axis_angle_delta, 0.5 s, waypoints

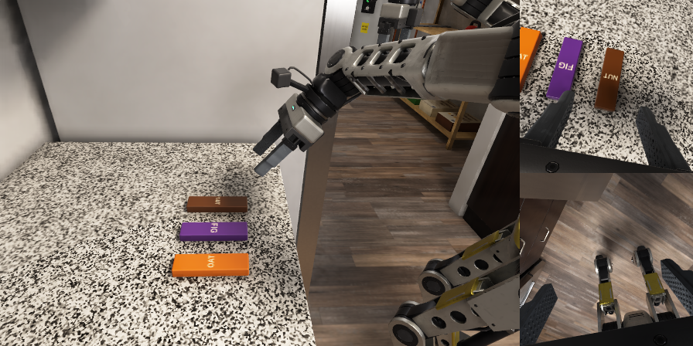R 402 37 241, 0 0 -100, 0 -100 0, 110. L 427 471 121, 46 45 -76, 70 -71 0, 66. Camera 78 877 416, 56 -64 -52, -74 -67 3

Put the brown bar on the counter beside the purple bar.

right position: 0.0 0.0 0.0; rotation: -0.10 -1.00 0.01 0.1
left position: -0.7 -0.4 1.0; rotation: 0.34 0.76 0.55 0.4
